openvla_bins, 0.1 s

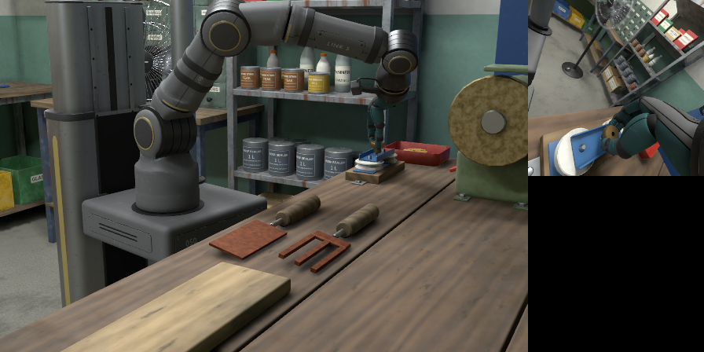R 229 -70 1267, 0 96 28, -3 -28 96, 20, tips 13 23 104, 18 55 105, 3 57 105. Base. Camera 312, 0 -97 -25

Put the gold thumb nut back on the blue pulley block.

128 128 128 128 128 128 18 128 128 128 128 128 128 128 128 128 128 128 128
